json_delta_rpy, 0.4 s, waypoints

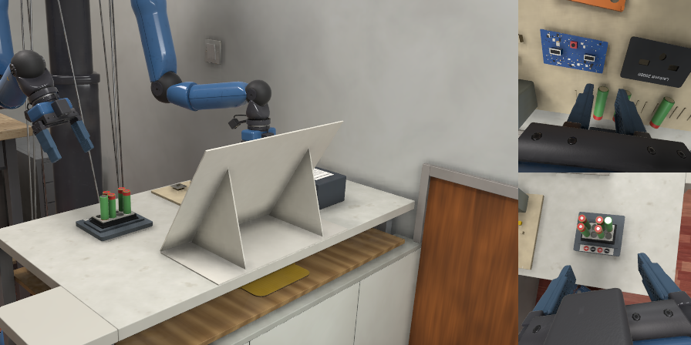R 511 -31 174, 39 37 -84, 68 -73 0, 94. L 396 483 52, 8 3 -100, -43 90 0, 33. Base. Camera 1901 -63 562, -90 32 -31, 33 94 4

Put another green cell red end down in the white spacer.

{"right": {"position": {"x": 0.2, "y": -0.3, "z": 0.0}}, "left": {"position": {"x": -2.5, "y": -1.2, "z": -28.0}, "rotation": {"roll": 0.0, "pitch": 0.1, "yaw": 0.3}, "grip": 0.29}, "base": {"forward": 0.2, "left": -0.1, "turn_left": 0.0}}
